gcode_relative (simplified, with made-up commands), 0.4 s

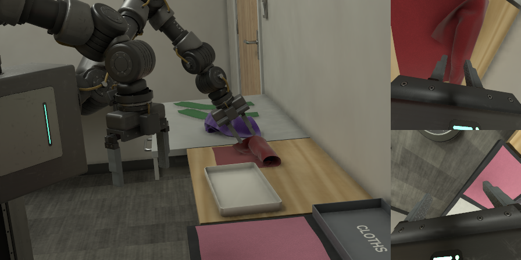R 453 60 202, 0 0 -100, 0 100 0, 110. L 202 740 69, 33 33 -88, 64 61 47, 37. Base. Camera 1196 -618 532, -64 72 -25, 76 65 -7

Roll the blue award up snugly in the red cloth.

T2 G91 G1 X17.0 Y17.3 Z4.9 A-11.8 B11.7 C-1.2 S75.7
